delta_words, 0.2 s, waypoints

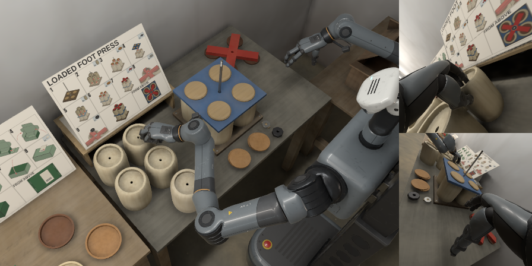R 420 1198 1102, -17 98 -2, -98 -17 -13, 96, tips 17 -13 122, 29 107 123, 6 107 124, -13 40 66. L -180 1262 775, -45 89 8, 88 46 -15, 29, tips 17 -24 123, 26 -69 124, 6 -69 124, -13 -40 66. Base. Camera 1399, 0 84 53, 100 0 0

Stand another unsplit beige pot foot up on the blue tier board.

R right 0t500500500i500501500m500500500r500500500 L right 0 close 7t500496500i500504500m500504500r500501500 B500500500
